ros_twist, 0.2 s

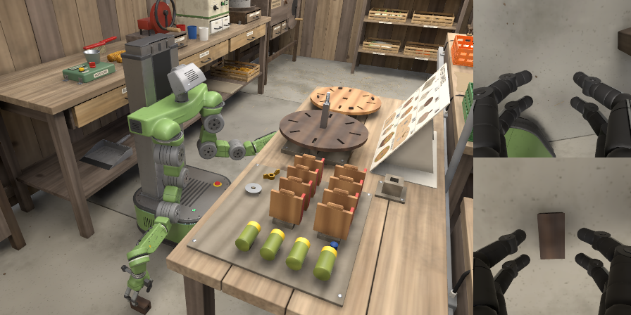R 124 -565 93, -15 1 -99, 2 100 1, 62, tips 18 -39 147, 18 39 146, -18 39 147, -18 -38 147. L 400 442 227, -5 -13 -99, 94 -35 0, 50, tips 18 33 147, 18 -33 147, -18 -33 147, -18 33 147. Base. Camera 938 -1308 1414, -37 78 -52, 90 43 1

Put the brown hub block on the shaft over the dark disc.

right_twist: {linear: {x: 0.046, y: -0.004, z: -0.039}, angular: {x: -0.02, y: 0.59, z: 0.03}}
right_gripper: {position: 0.062}
right_thumb: {thumb_x: 0.000, thumb_y: 0.000, thumb_z: 0.000}
right_index: {index_x: 0.000, index_y: 0.000, index_z: 0.000}
right_middle: {middle_x: 0.000, middle_y: 0.000, middle_z: 0.000}
right_ring: {ring_x: 0.000, ring_y: 0.000, ring_z: 0.000}
left_twist: {linear: {x: 0.000, y: 0.000, z: 0.000}, angular: {x: 0.00, y: 0.00, z: 0.00}}
left_gripper: {position: 0.050}
left_thumb: {thumb_x: 0.000, thumb_y: 0.000, thumb_z: 0.000}
left_index: {index_x: 0.000, index_y: 0.000, index_z: 0.000}
left_middle: {middle_x: 0.000, middle_y: 0.000, middle_z: 0.000}
left_ring: {ring_x: 0.000, ring_y: 0.000, ring_z: 0.000}
cmd_vel: {linear: {x: 0.000, y: 0.000}, angular: {z: 0.00}}
